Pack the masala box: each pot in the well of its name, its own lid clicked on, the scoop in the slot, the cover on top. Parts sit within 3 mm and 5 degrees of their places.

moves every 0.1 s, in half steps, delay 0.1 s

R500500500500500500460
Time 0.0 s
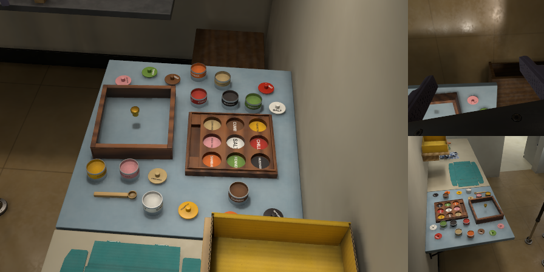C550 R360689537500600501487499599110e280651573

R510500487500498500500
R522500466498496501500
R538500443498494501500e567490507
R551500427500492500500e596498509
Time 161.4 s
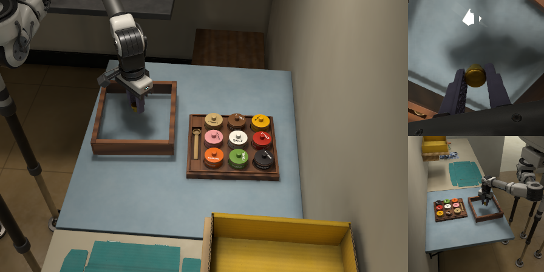C550 R455742478500600500426500568025e410664554

R539440489500464500500
R549450487500464500500
R557462485500464500500
R563472483500462500500
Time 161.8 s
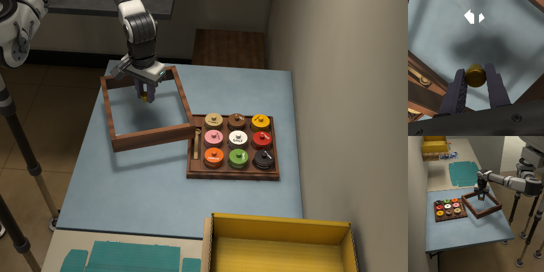C550 R464730475500600500411500545025e413658550

R564480482500462500500
R567486483500464500500e549510473
R569492482500464500500e553530476
R569496482500464500500e549522473
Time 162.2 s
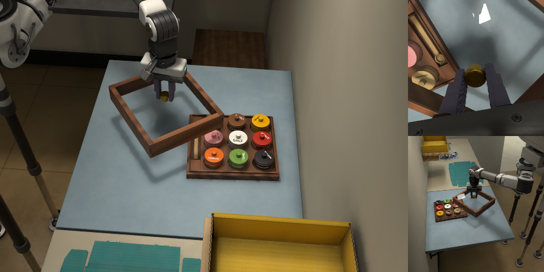C550 R478726471499600500402499518025e423656544

R568498481502464499500
R568498481502464499500
R569498482499464498500
R569498482499464498500
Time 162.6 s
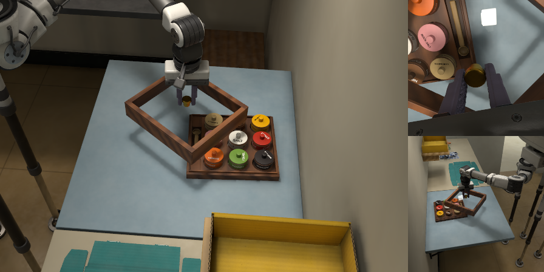C550 R493726467499600500400499490025e434659537

R569498482500464500500
R568498481502464499500
R568498481502464499500
R568498481499464498500
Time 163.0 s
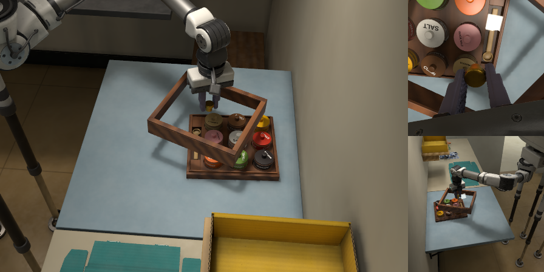C550 R508726463499600500407499463025e443660527

R569502482499464498500
R564508482500464500500
R548528485500464500500
R531548491501468497500
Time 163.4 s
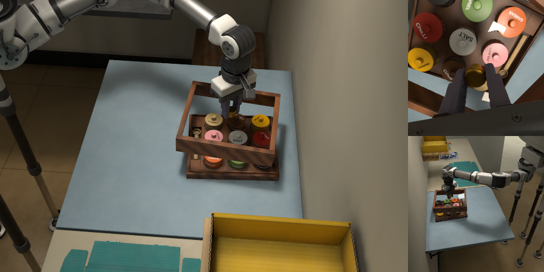C550 R522727459499600500421499439025e451662517

R514552498501480497500
R504544500
R500526500
hold
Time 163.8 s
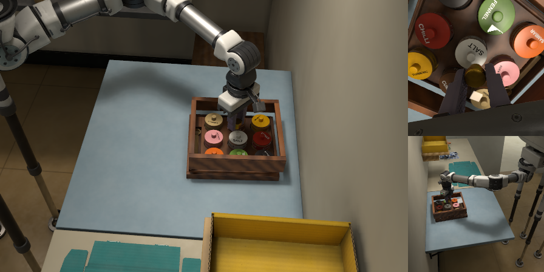C550 R525738459500600500429500429025e454667514

hold
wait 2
R494500501500498500500
R489502500
R492506501
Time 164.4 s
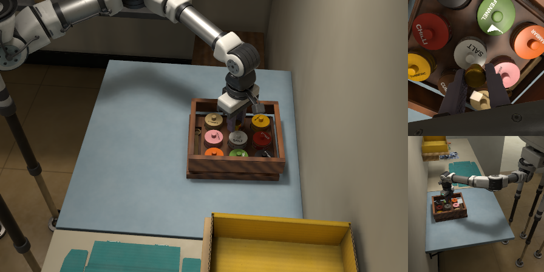C550 R525739459500600500430500429025e454668514

R498510501
R500514500
R499514498
R497508499
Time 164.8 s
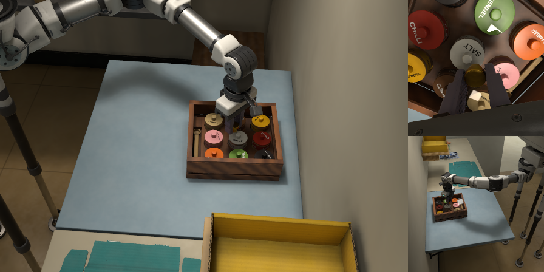C550 R524741459500600500430500429025e454669515

hold
hold
hold
R500500500499498503517
hold
